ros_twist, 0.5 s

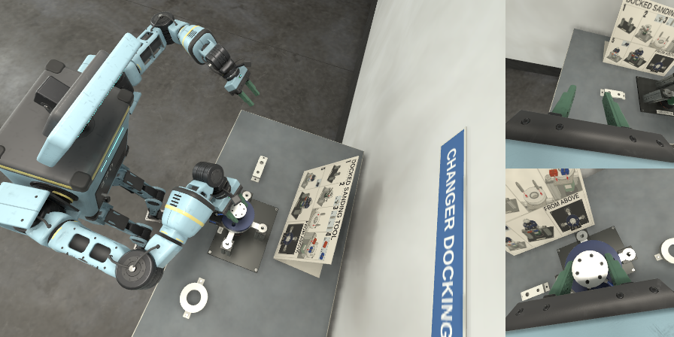R 580 -70 222, 52 -17 -84, -32 -95 0, 55. L 533 392 268, 72 -14 -68, -19 -98 0, 50. Base. Camera 615 -369 1154, -2 45 -89, 98 20 8

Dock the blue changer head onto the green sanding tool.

right_twist: {linear: {x: 0.000, y: 0.002, z: 0.006}, angular: {x: 0.00, y: 0.00, z: 0.00}}
right_gripper: {position: 0.045}
left_twist: {linear: {x: 0.000, y: 0.000, z: 0.000}, angular: {x: 0.00, y: 0.00, z: 0.00}}
left_gripper: {position: 0.050}
cmd_vel: {linear: {x: 0.000, y: 0.000}, angular: {z: 0.000}}
